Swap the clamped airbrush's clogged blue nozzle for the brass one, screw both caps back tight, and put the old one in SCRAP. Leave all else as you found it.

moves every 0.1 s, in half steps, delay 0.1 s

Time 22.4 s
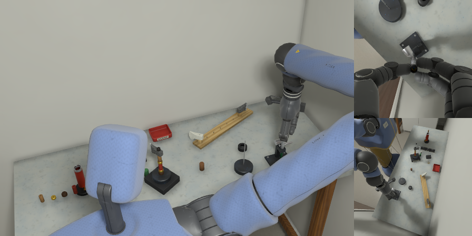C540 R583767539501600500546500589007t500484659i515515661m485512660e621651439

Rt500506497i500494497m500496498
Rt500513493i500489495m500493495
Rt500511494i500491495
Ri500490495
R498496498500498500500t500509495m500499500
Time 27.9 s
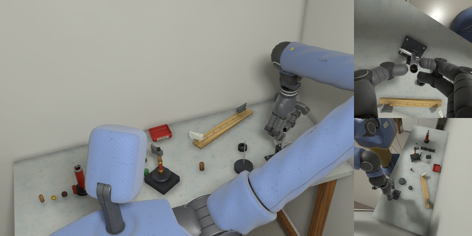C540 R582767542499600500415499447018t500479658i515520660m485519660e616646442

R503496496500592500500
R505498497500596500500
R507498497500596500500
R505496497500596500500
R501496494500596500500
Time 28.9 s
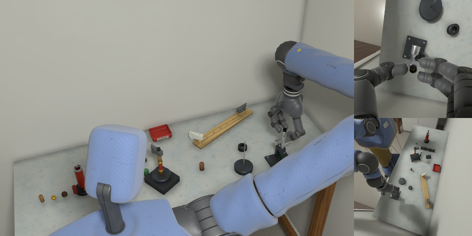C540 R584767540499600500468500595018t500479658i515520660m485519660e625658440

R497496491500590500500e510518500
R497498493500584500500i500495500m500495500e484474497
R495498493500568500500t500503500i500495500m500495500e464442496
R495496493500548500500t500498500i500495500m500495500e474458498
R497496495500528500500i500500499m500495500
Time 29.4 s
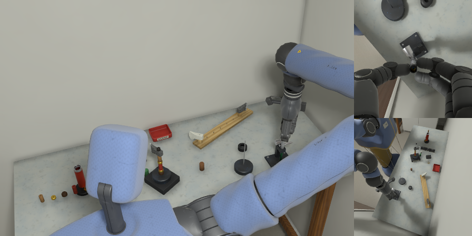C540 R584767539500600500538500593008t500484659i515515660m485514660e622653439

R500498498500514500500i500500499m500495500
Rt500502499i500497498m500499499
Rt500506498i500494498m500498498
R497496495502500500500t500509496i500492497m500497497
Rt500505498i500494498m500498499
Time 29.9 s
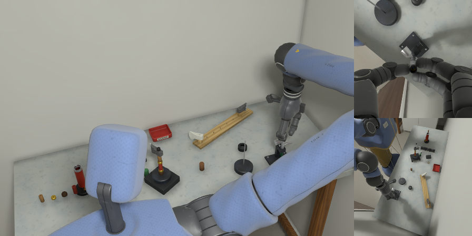C540 R584767539500600500551500586005t500484658i515514660m485508659e621651439

R498496498
R498496498500494500500i500492497
R500496500500470500500
R500496502500444500500t500505498m500499500
R500496502500422500500e485482506
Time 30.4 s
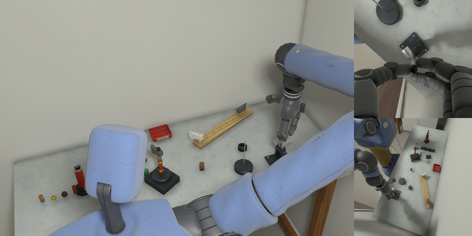C540 R584767539500600501542500591003t500485658i515514661m485507658e621651439

R500496502500410500500
R499496504500406500500t500506497i500492496
R497498504500404500500i500491496m500498500e482478509
R497498504500404498500
R495498503502406498500
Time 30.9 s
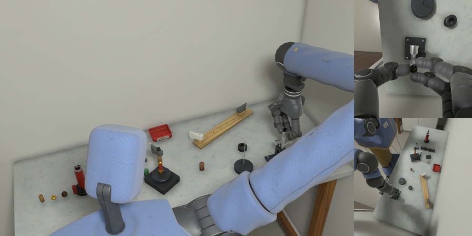C540 R584767540499600500453500588002t500485659i515514661m485505658e614643440

R495498503502406500500e480480509
R493498503500406500500
R493498503500404500500
R492498501500402500500
R492498501500402500500e472474510
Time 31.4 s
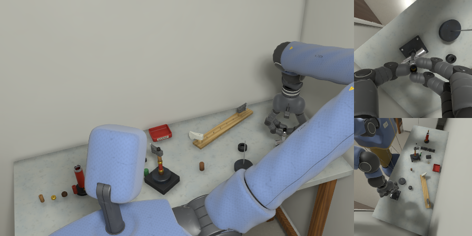C540 R583767541499600499401499517001t500485659i515514661m485504658e608636442

R492498499500402500500e470472509
R490498498502400500500e472476508
R492498497502400500500e475478506
R493498495502402500500e474478508
R493498495500400500500e472478508
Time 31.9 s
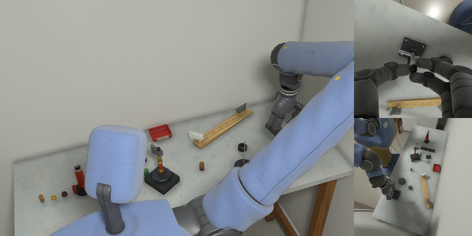C540 R581767541500600499423499437001t500485659i515514661m485504658e600629443

R493498495500400500500e472480508
R495498493502400500500e473480506
R495498493502402500500
R497498493502404500500
R499498494500406500500
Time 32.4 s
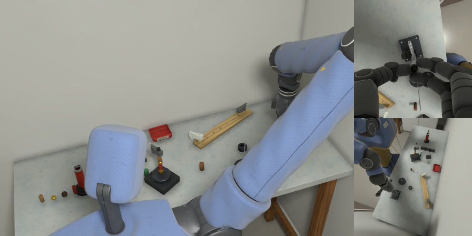C540 R580767540500600499506499400001t500486658i515515661m485504658e592621444

R499498492500406500500e470480509
R499500494500406500500e470480507
R501498494502406500500
R503498494500408500500
R503498494500410500500e495498505
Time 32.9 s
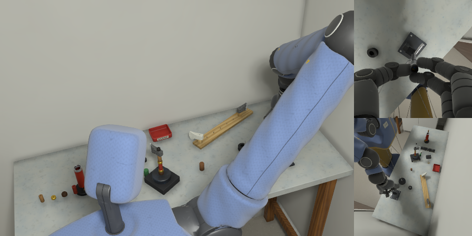C540 R581767538501600500582499443000t500487658i515516662m485504658e583615444

R503498496500410502500e510506502
R505498497500420502500e529518497
R502498498500434500500t500504498i500489494e548530494
R500496498500460500500e550532492
R498494498500486500500e537526494
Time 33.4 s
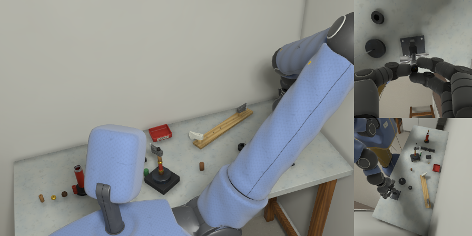C540 R582767538500600500599500517001t500487658i515515662m485504658e586617443

R498488498e527520494
R496482497500500500500t500504499m500501500e523516494
R496478497t500504498e521514493
R498476498t500502499i500491496m500502501e521516493
R500478498t500502499i500492496m500503501e521516493
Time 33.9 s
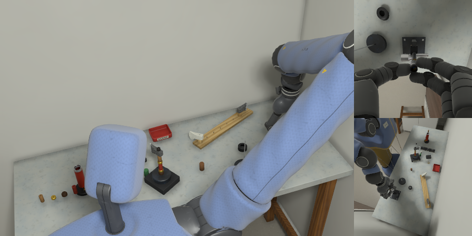C540 R582764538500600500597500524001t500486659i515514661m485505658e594622438

R500482498m500502501e521516495
R498486498i500493496e516512501
hold
hold
hold
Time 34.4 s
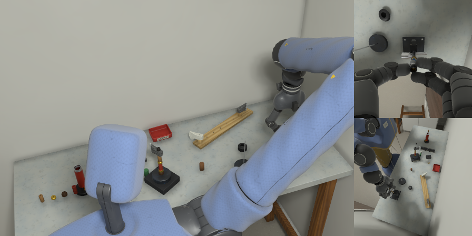C540 R582761538500600500597500523003t500485659i515514661m485507659e596624437

R502490502500504500500e512512504
R502484511500512500500e523524508
R505492529500530500500t500502499i500494497e548550526
R510506548500546500500m500501500e565572549
R516528565500554500500i500493496e551570571
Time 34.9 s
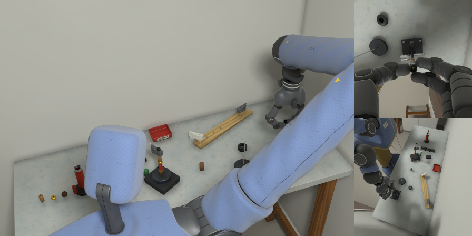C540 R583759541500600500599500512003t500485659i515514661m485507659e601629439

R518542578500560498500t500503498e526558585
R516554588500562498500m500499500
R519564592500562498500t500504498
R520574586502558498500i500492496
R520580578502556498500m500499499
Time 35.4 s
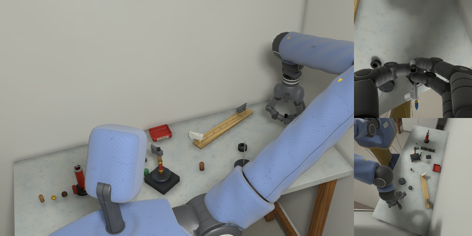C540 R588772564500600499590499457003t500485659i515514661m485507659e609646463

R516582563502556500500
R510584552504556499500
R506576535504546499500
R501564518504530499500
R499546506502514498500
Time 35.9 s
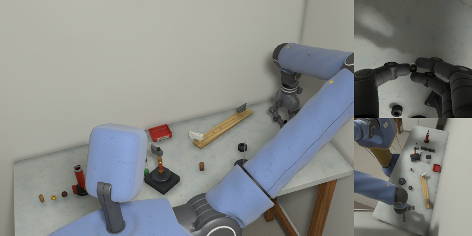C540 R593796581500600498558499418003t500485659i515514661m485506658e611664481

R498528498502504500500
R498512498
Rt500503499i500494497m500501501
R498496498t500502499
Rm500502501
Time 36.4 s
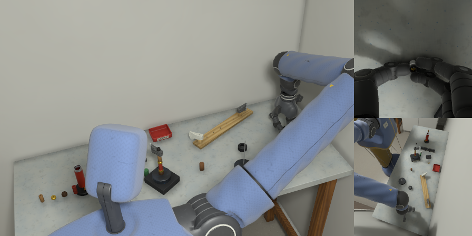C540 R593803582500600499552499415003t500485659i515514661m485506658e613668484

Ri500495497
Rt500501500i500498499m500500499
Rt500499500i500501500m500499500
Rt500498500i500502500m500501500
Rt500497500i500503500m500503500
Rt500496500i500504500m500505500
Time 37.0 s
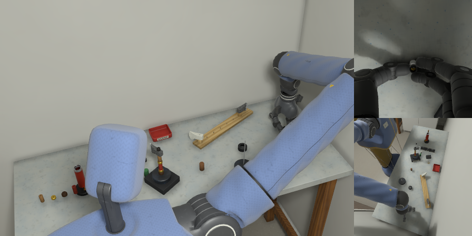C540 R593803582500600500552500415005t500484659i515515661m485507659e613669484

Rt500492499i500508499m500512500
Rt500495499i500505499m500511501
Rm500509501
hold
hold
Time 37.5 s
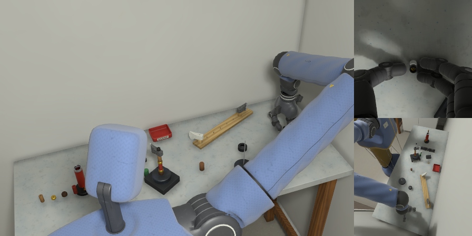C540 R593804582500600500552500415022t500477658i515522660m485519659e613669484

R498486498
R498474498
R498458498
R498446498
R499450496
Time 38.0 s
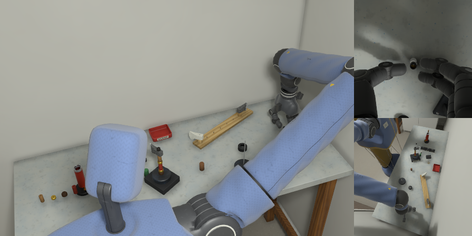C540 R593799582500600500552500415023t500476658i515522660m485521660e612666482

R498462498
R498478498
hold
hold
hold
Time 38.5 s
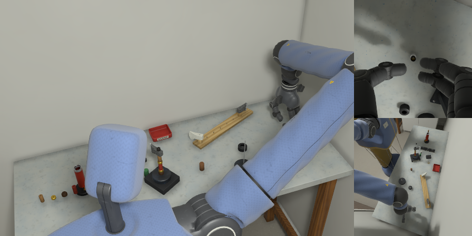C540 R593791582500600500552500415023t500476658i515522660m485521660e611662480

Rt500495506i500505505m500506506
Rt500478516i500524516m500524517
Rt500453521i500549520m500549520
Rt500442512i500557512m500557512
Ri500540503m500540503
Rt500475496i500522497m500522497
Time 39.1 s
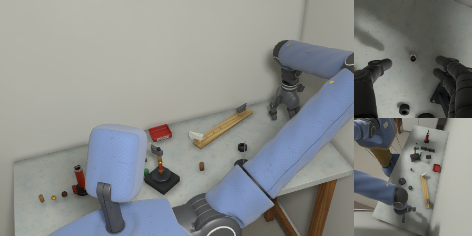C540 R593791582500600500552500415111t500433680i515566681m485566681e611662480

Ri500511497m500510497
Ri500506498m500506498
Rt500502499i500499499m500499499
R498492498t500511500i500488500m500489500
R498486498t500512500i500488500m500488500
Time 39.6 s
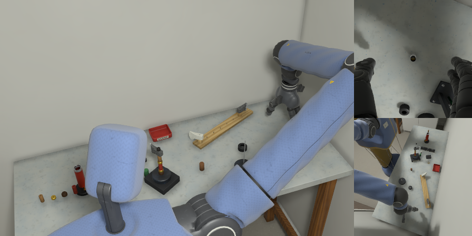C540 R593791582500600500552500415152t500409677i515589678m485589678e611662480

R498480498t500511500i500488500m500489500
R499478496500502500500t500508500i500489500m500489500
R499474496t500506500i500488500m500489500
R499470494500502500500t500506500i500488500m500489500
R497462491500504500500t500506500i500488500m500489500
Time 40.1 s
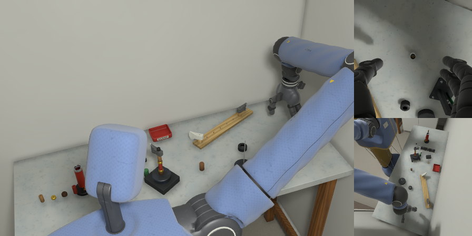C540 R593787582500600500552500414122t500425677i515569678m485569678e610660479

R496456489t500507500i500488500m500489500
R495452483500502498500t500508500i500488500m500489500
R493450479500504498500t500509500i500488500m500488500e501488482
R490446472t500509500i500488500m500488500
R489446466500502500500t500509500i500488500m500488500
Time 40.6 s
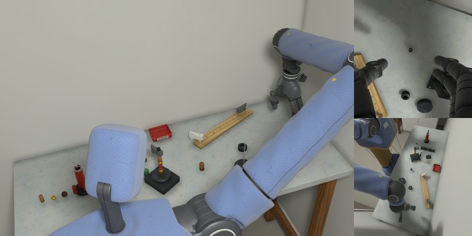C540 R592775578501600500549500413093t500436677i515551678m485553678e610655473

R487446457498502500500t500510500i500488500m500488500
R486450451498504500500t500509500i500488500m500488500
R484454449t500510500i500488500m500488500
R485460445500502500500t500511500i500488500m500487500e489462458
R483466442498504502500t500512500i500488500m500487500e485456455
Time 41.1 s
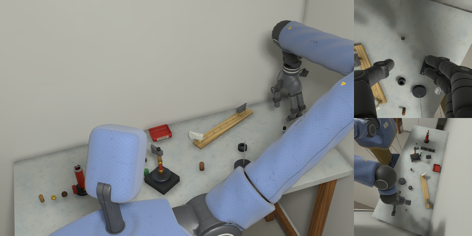C540 R588762567501600500547500411061t500450677i515533678m485535678e612649461

R482470438t500513500i500494500m500488500e497474455
R483478441498502500500t500513500i500494500m500494500e511494457
R485482443500504500500t500513500i500496500m500496500e513500460
R484488449t500513500e512502463
R483492453498502500500t500503499i500496499m500496499
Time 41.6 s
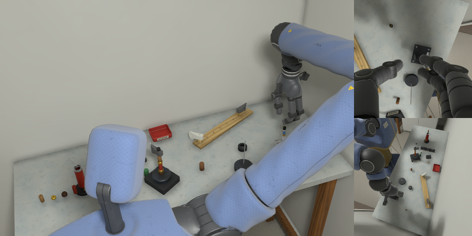C540 R584756552501600500544500410029t500470677i515521678m485521678e611642447

R487496457498502500500t500503500i500499500m500499500
R490500462t500503500
R491504468500502500500t500504500m500501500
R492508476
R494518485
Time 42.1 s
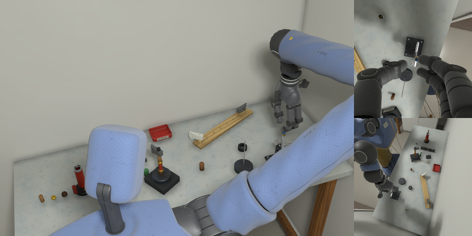C540 R581756541501600500542500409019t500478677i515519678m485519678e614642438

R498528489498502502500
R499530494
R498526498500500500500
R498514498
hold
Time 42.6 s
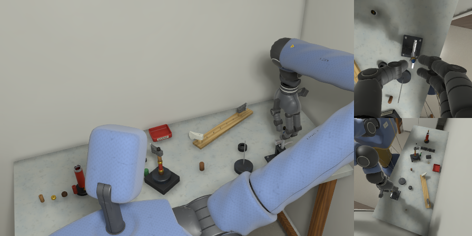C540 R581764539500600499541499409019t500478677i515519678m485519678e617646440

hold
Rt500503500i500497500m500497500
Rt500506500i500495500m500495500
Ri500495500m500495500
Rt500506500i500495500m500495500
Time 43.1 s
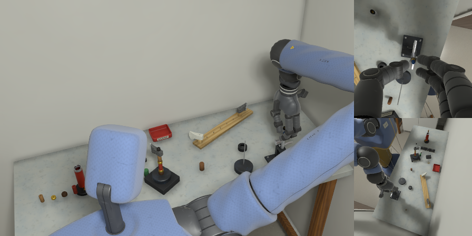C540 R581764539500600500541500409012t500482677i515516678m485516678e617646439

Rt500506500i500495500m500495500
Rt500506500i500495500m500495500
Rt500505500i500494500m500495500
R498496498t500501499i500499499m500499499
R498494498t500503498i500497498m500498499
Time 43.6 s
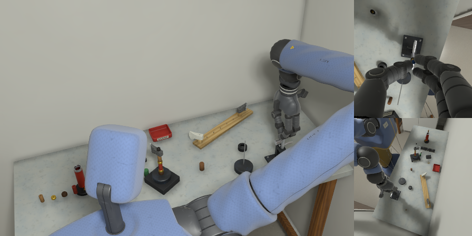C540 R581764539500600500541500409000t500489677i515511679m485510678e617646440

R498492498t500504498
R498490498i500496498
R498488498i500496499
R498488498
R498486498
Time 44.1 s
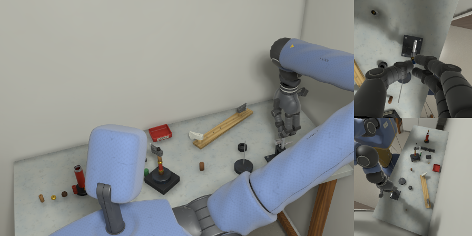C540 R581762539500600500541500409000t500490676i515511678m485508677e617646439

R498486498i500495498m500499500
R498490498
hold
hold
R495492505
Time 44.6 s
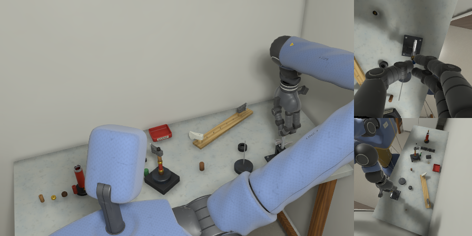C540 R581760539500600500541500409000t500490676i515511678m485508677e616645439

R491486517500502500500
R484488534498506498500
R480492549498510498500
R477506565498512498500e491520580
R476518571498514500500e491528590
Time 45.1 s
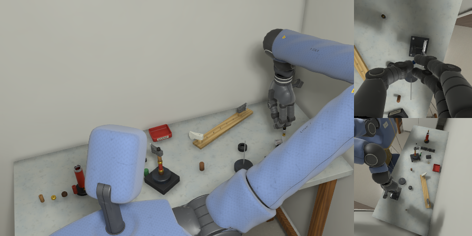C540 R577759549502600498536498407000t500490676i515511678m485507677e612643447

R474534573498512500500e481522590
R474546569500510498500
R475556563500510498500
R478568557500512498500
R479580553500512498500
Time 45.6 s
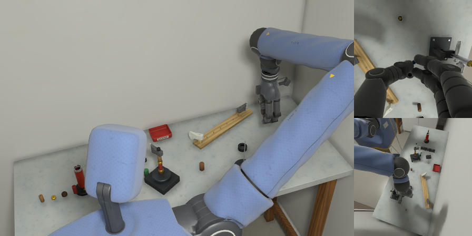C540 R571772568503600495525494403000t500490676i515511678m485507677e606648472

R483584542500512498500
R489584531500512498500
R493574515502510498500
R495562505502506498500
R498542500502504500500
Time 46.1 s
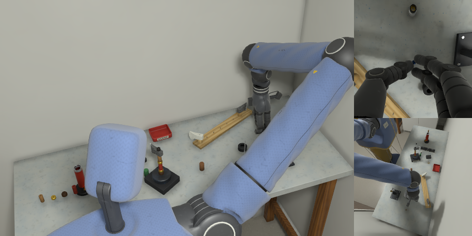C540 R568796578505600493515492401000t500490676i515511678m485507677e601659492

R498526498
R498512498
hold
R499502496
hold
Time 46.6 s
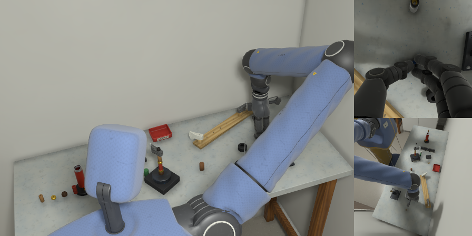C540 R568799578504600494514493401000t500491676i515512678m485507677e601661493

Rt500501500i500496499
Ri500498499
Rt500499500i500501500
Rt500498500i500502500m500502500
Rt500496500i500502500m500504500
